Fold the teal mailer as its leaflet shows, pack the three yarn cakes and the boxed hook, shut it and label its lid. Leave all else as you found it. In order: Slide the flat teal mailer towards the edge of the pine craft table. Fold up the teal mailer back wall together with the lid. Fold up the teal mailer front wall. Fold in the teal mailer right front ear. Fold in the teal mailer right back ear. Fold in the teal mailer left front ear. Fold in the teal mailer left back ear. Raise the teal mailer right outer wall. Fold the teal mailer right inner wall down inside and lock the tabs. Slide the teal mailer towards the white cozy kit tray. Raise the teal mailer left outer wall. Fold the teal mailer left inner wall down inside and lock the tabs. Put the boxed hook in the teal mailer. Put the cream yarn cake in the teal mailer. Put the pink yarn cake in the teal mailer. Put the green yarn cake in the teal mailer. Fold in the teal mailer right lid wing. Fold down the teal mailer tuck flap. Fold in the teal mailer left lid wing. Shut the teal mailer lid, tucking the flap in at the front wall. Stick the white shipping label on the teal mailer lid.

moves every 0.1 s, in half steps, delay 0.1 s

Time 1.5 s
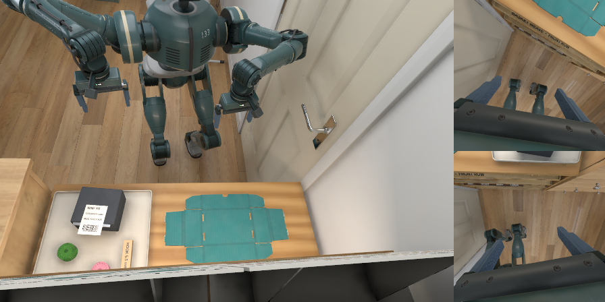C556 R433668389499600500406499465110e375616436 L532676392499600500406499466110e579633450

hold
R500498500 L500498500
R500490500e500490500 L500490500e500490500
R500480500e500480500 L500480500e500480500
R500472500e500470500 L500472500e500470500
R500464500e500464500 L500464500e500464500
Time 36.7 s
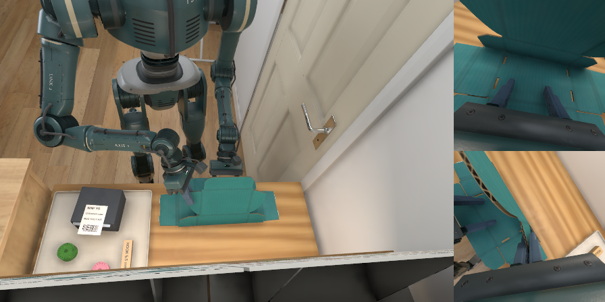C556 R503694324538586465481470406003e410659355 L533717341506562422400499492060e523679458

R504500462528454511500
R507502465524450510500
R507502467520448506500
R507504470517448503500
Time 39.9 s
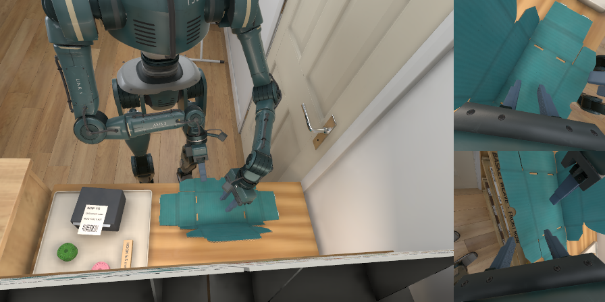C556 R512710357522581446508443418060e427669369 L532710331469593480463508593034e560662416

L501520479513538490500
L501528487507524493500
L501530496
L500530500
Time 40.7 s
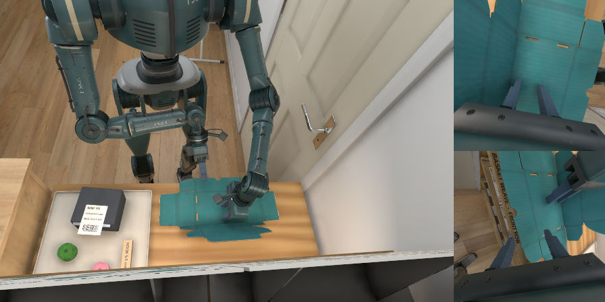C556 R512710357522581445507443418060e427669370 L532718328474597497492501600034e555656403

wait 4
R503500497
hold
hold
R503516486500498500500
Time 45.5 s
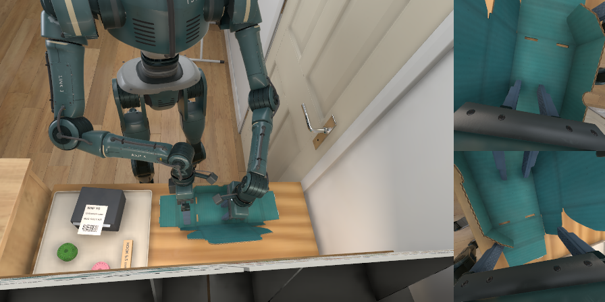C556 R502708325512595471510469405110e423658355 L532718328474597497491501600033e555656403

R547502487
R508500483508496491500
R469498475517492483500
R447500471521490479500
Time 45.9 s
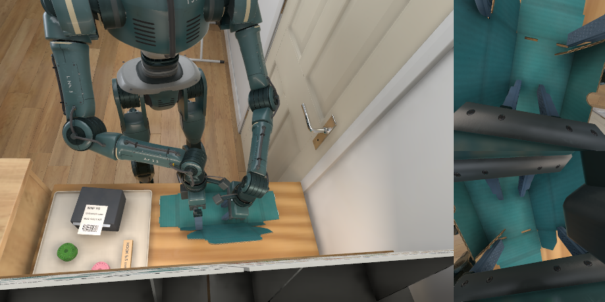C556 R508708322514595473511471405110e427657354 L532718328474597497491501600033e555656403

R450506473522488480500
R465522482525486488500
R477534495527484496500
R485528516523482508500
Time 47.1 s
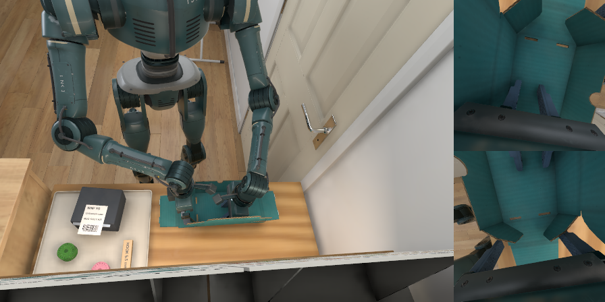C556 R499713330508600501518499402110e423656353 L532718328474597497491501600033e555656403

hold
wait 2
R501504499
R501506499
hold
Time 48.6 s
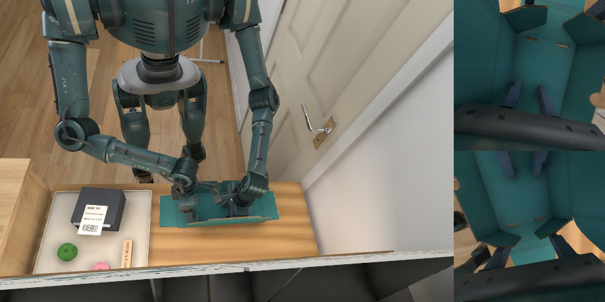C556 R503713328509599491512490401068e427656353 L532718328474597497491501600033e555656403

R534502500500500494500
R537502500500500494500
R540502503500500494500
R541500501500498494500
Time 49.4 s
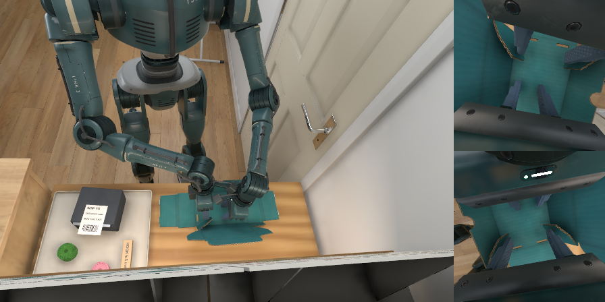C556 R516712329514599491511489401068e436655355 L532718328474597497491501600033e555656403

hold
hold
R501502499501500499534
hold
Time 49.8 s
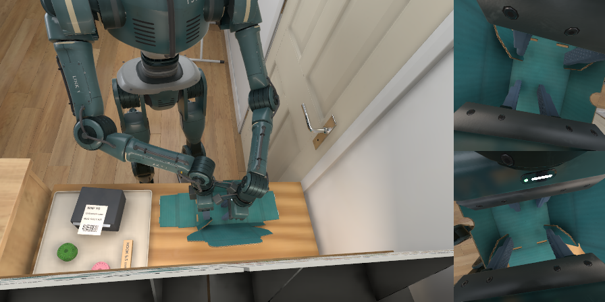C556 R516712329514599491511489401068e436656355 L532718328474597497491501600033e555656403

R500504497500500500500
hold
hold
hold
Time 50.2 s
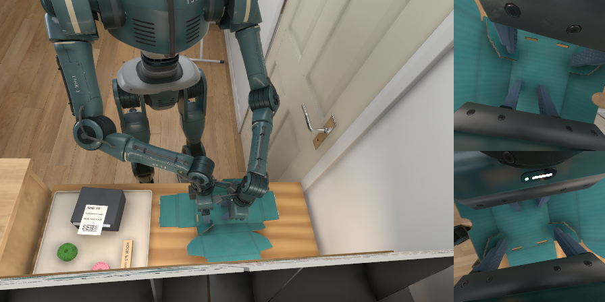C556 R516712329515598491511489401102e436656355 L532718328474597497491501600033e555656403

R500498497
R497480497
R493460496
R484454496
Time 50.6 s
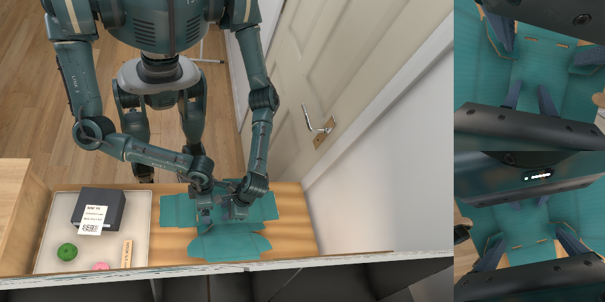C556 R515709329515598491511489401102e434655353 L532718328474597497491501600033e555656403

R479460496
R484478496
R496494496
hold
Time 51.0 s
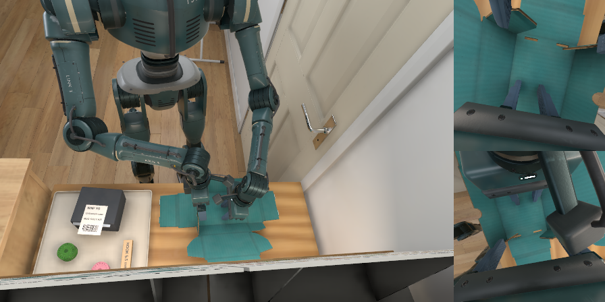C556 R511702329515598491511489401102e431654352 L532718328474597497491501600033e555656403

hold
hold
hold
hold
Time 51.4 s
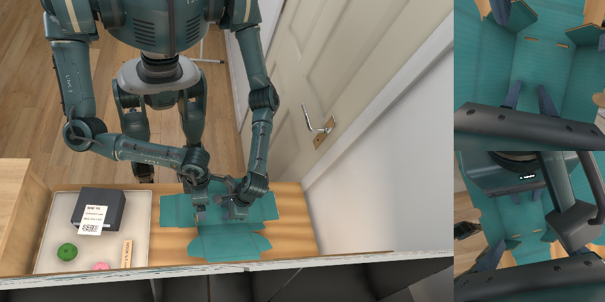C556 R511702329515598491511489401102e431654352 L532718328474597497491501600033e555656403

hold
R501502499500500500462 L499508504501500501540
R507502499501500499500 L503482503500500500540
R533502504508500494500 L519456515497500497540
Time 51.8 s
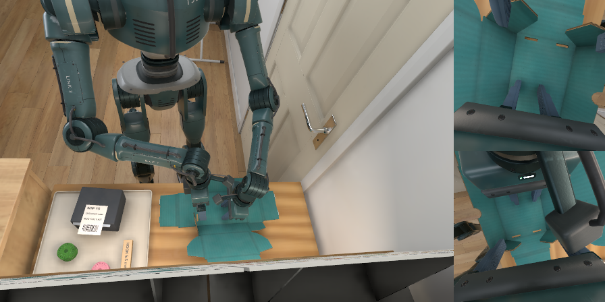C556 R512702329515598491511490401091e431654352 L532717328474597498491500600043e556656404

R562500511514498489500 L537440534493498496540
R571508514514498486500 L553450543486496492540
R559520511513500487500 L560462545479496487540
R534542505507500493500 L564468546476496485540
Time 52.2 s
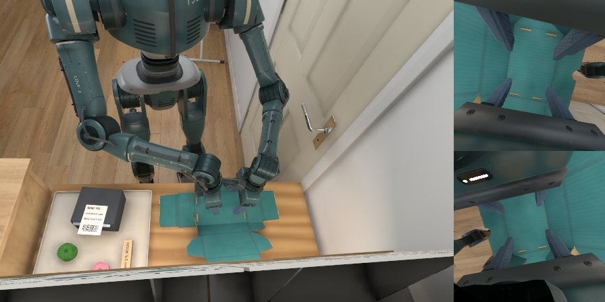C556 R525704331524597502511499401064e441653354 L542706336481597487490511599079e568658417

R513560501503500497500 L565472548476496485500e547504586
R501558501 L565478548477496486500
R500546500 L563484545480496486500
R500536500 L540492528487498490500
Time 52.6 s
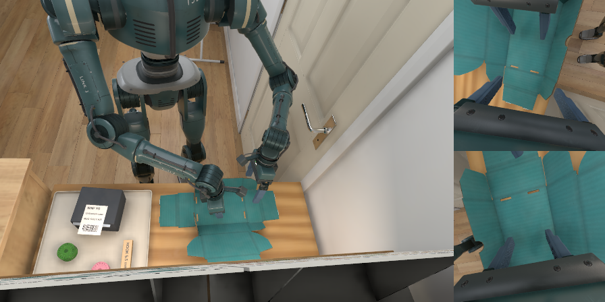C556 R527715331525597503511500401064e444655357 L556700347493595470489529595110e578657436

R499530501 L514498508
R499526504
R497532506
R497534506
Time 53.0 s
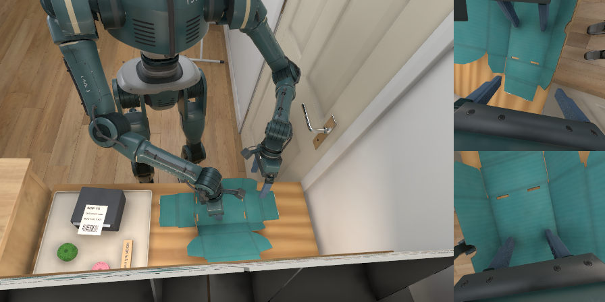C556 R527718332526597503511500401064e444655358 L558699348495595468489532594110e579656438

L501504499
hold
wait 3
L503504497
L504504496
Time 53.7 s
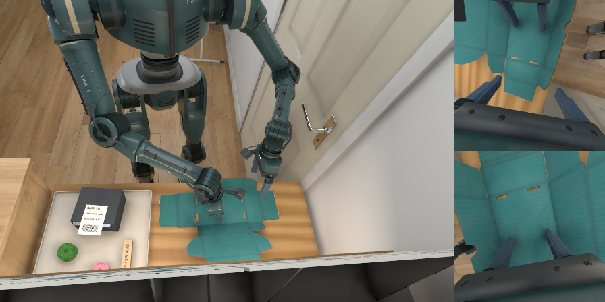C556 R527718332526597503511500401064e445655358 L558700348495595468489531594110e579656438

L504504496
hold
hold
L506530483
L510554467
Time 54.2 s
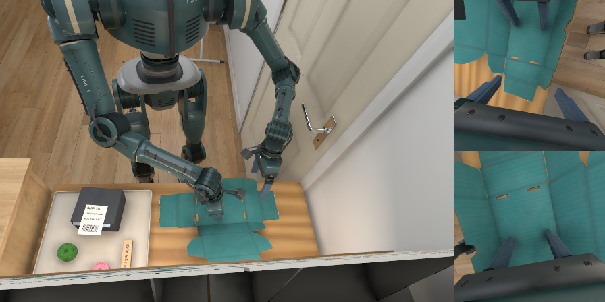C556 R527718332526597503511500401064e445655358 L558700347495595468489532594110e578657437

L508542455
L507516448
L500506446
L490502451
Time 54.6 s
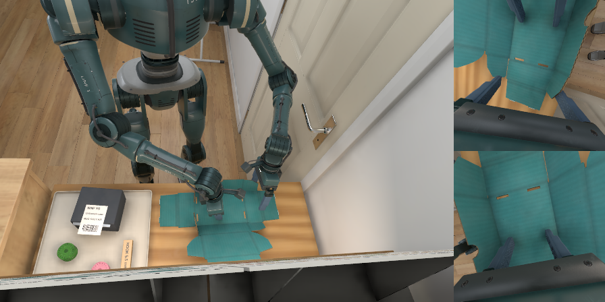C556 R527718332526597503511500401064e445655358 L560708338495595468489531594110e574658428

L478500459
L467502468
L460504478
L466504480501500501500
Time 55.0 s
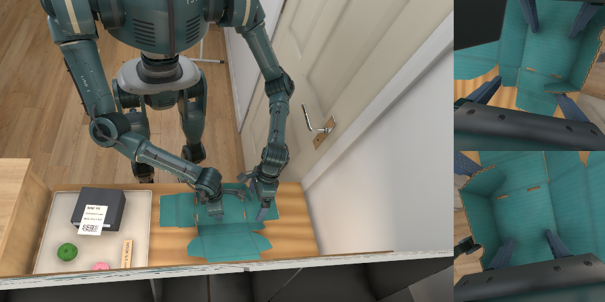C556 R527718332526597503511500401064e445655358 L554707330495595468490531594110e569658421

L500502477507502510500
L537500471511506520500
L558498470514508523500
L558502473517510523500
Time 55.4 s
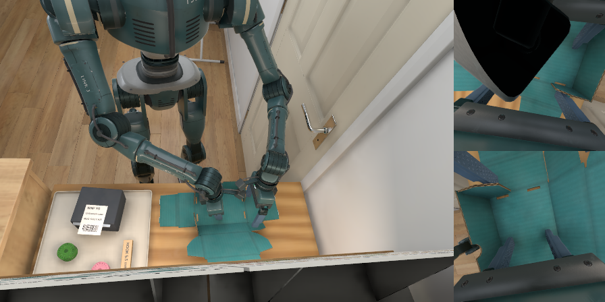C556 R527718332526597503511500401064e445655358 L556707325485596474490524596110e569654413

L545516480520510520500
L531528488523512514500
L518532504523514505500
L511528520521514498500
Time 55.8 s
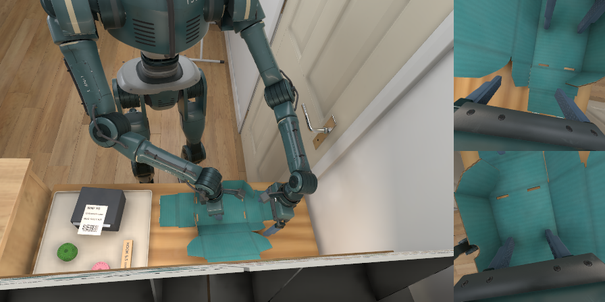C556 R527718332526597503511500401064e445655358 L564710322471595491497509600110e564645398

L506518534515512490500
L502504544506510483500
L495502551501508482500
L486508554501504482500
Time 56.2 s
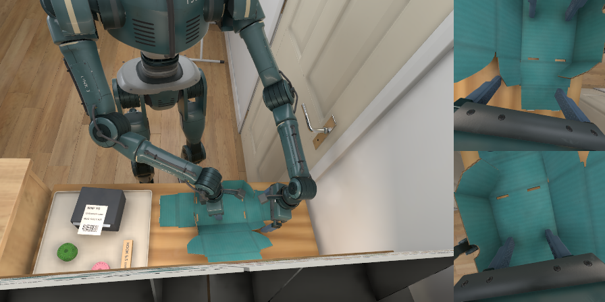C556 R527718332526597503511500401064e445655358 L564712328477597500505501600110e565647401

L476508541501492484500
L472506531501478487500
L480504517500480492500
L493504504
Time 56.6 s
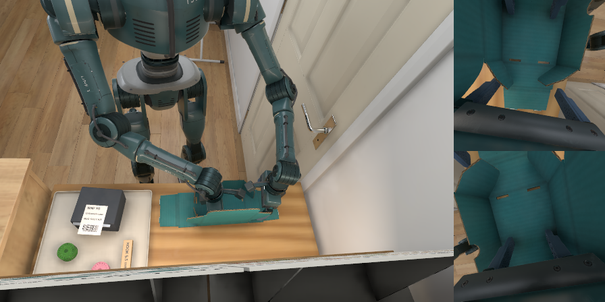C556 R527718332526597503511500401064e445655358 L560712338490599499499501600110e569653413

hold
hold
L499502493497498500460
L496500487493494499460
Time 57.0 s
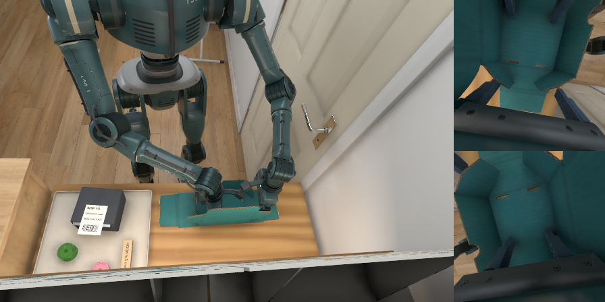C556 R527718332526597503511500401064e445655358 L559712338492600498495501600110e569654414

L493500484490494499460
L491500486490494499467
L487500487492496500500
L483500489493496501500
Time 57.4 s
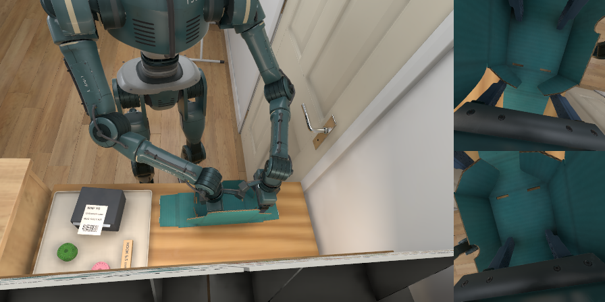C556 R527718332526597503511500401064e445655358 L557712336493599491490508599078e569656415

L476500490497498503500
L469502492499500504500
L463504492499500504500
L462504493500500506500
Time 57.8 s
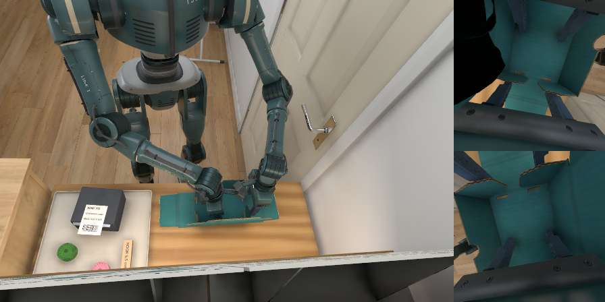C556 R527718332526597503511500401064e445655358 L551711334492599488488511599068e567657414

L460502495499502507500
L462502493499502507500
L477502495
hold
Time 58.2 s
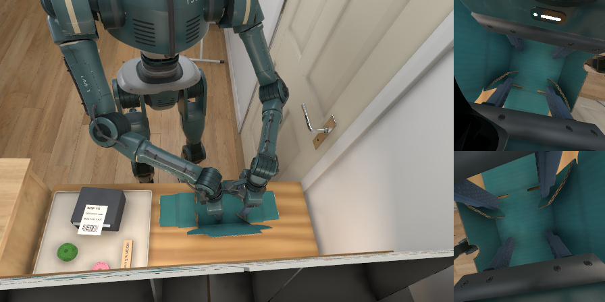C556 R527718332526597503511500401064e445655358 L544711333488599487488511599068e565658414

L501502499
hold
L501504499501500501536
hold
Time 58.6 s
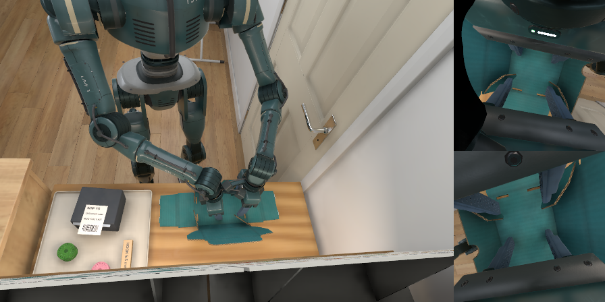C556 R527718332526597503511500401064e445655358 L543711333488598488488511599068e564658413

hold
hold
hold
hold
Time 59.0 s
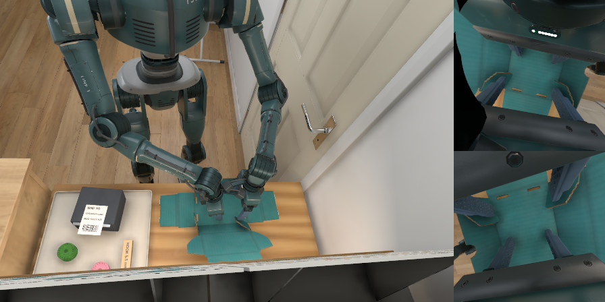C556 R527718332526597503511500401064e445655358 L543711333487598488488511599103e564658413

L503502497
L504486499
L510466499
L518454498506500494500
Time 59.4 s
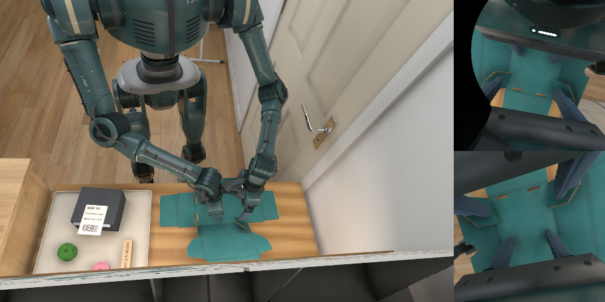C556 R527718332526597503511500401064e445655358 L543709333487598488488511599104e565657413

L527454501513500487500
L534466503515498484500
L538480501515498484500
L528492500511500489500
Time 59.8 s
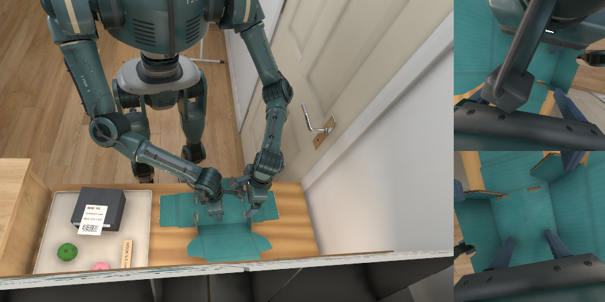C556 R527718332526597503511500401064e445655358 L548700334495600495488505599104e567653410

hold
L504504499
hold
hold
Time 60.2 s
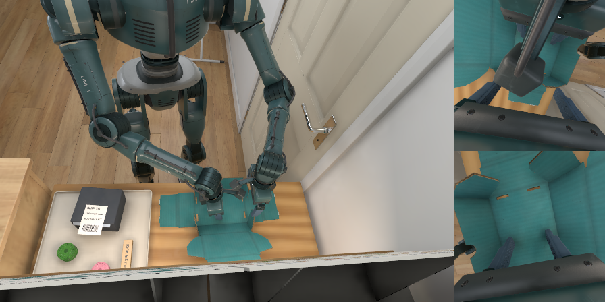C556 R527718332526597503511500401064e445655358 L551699334500600499489501599104e567651407

hold
R500510503 L506508497501496501504
R500482500 L507514499501494501500
R490446507 L504516499500496500500
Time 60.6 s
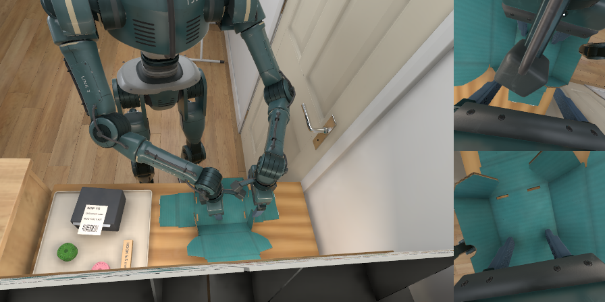C556 R527717332525597504511501401064e444656358 L553701334500600500486500599108e567652408

R477418517499504499500 L500516500
R465432519500518497500e448506485 L499518501
R465454510500530497500 L500520500
R476478504501522499500
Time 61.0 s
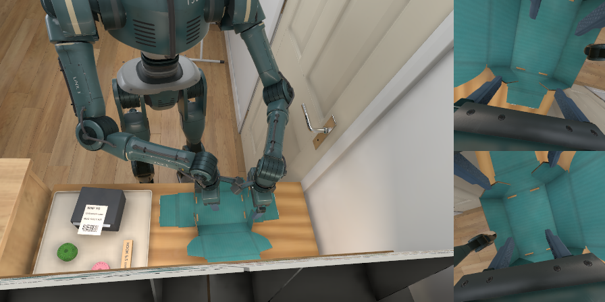C556 R521702335527596499499500400064e434657355 L553704334500600499486501599108e566652408

R493494501501508499500 L499510501
hold
hold
hold
